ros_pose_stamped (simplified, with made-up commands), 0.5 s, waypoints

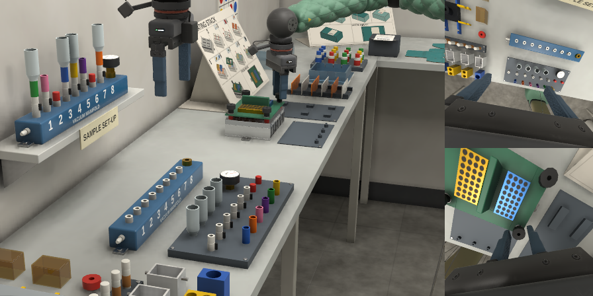R 682 -264 91, 0 0 -100, 62 -78 0, 34. L 692 556 328, 0 0 -100, 0 -100 0, 110. Base. Camera 195 1803 678, 29 -90 -34, -95 -31 0
right_pose: {position: {x: 0.6816, y: -0.2640, z: 0.0910}, orientation: {x: 0.944, y: 0.331, z: 0.001, w: 0.001}}
right_gripper: {position: 0.0342}
left_pose: {position: {x: 0.6923, y: 0.5561, z: 0.3282}, orientation: {x: 1.000, y: 0.000, z: -0.001, w: 0.000}}
left_gripper: {position: 0.1100}
base: {forward: 0.0000, left: 0.0000, turn_left: 0.000}

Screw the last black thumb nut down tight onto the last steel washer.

right_pose: {position: {x: 0.6823, y: -0.2637, z: 0.0919}, orientation: {x: 0.995, y: -0.100, z: 0.002, w: 0.002}}
right_gripper: {position: 0.0152}
left_pose: {position: {x: 0.6925, y: 0.5560, z: 0.3288}, orientation: {x: 1.000, y: 0.000, z: 0.000, w: 0.000}}
